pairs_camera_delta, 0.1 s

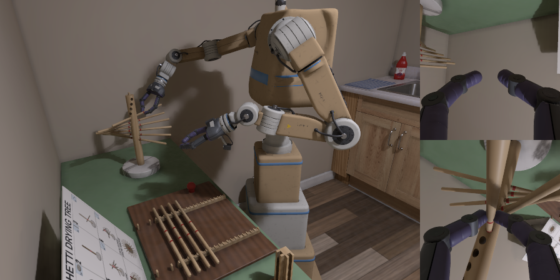R -314 -140 1323, -44 89 -15, 87 37 -33, 4, tips 0 -10 145, 0 11 146. L -85 10 927, -86 39 34, -12 50 -86, 18, tips 0 17 146, 0 -17 147. Base. Camera 654, -5 -92 -39

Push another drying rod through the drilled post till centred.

R: position x=-12 y=+10 z=-22 rotation rx=+0.1 ry=+0.1 rz=+0.3 grip=-4 thumb thumb_x=+0 thumb_y=+12 thumb_z=-6 index index_x=+0 index_y=-16 index_z=-7 | L: position x=+0 y=+0 z=+0 rotation rx=+0.0 ry=+0.0 rz=+0.1 grip=+1 thumb thumb_x=+0 thumb_y=+0 thumb_z=+0 index index_x=+0 index_y=+0 index_z=+0 | base forward=+0 left=+0 turn_left=+0.0
